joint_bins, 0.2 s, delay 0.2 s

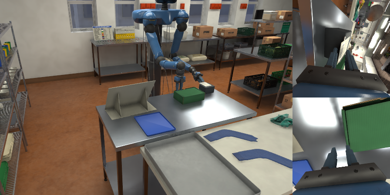R joints 1 33 70 0 -104 4, 625 -229 143, -1 0 -100, 10 99 0, 30. L joints 10 -22 99 64 -18 -159, 484 220 80, 93 -13 -34, 34 -4 94, 27. Torso joints 828. Base. Camera 2049 -1478 927, -77 48 -42, 53 85 2

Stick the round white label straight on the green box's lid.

128 128 128 128 128 128 82 128 128 128 128 128 128 0 128 128 128 128
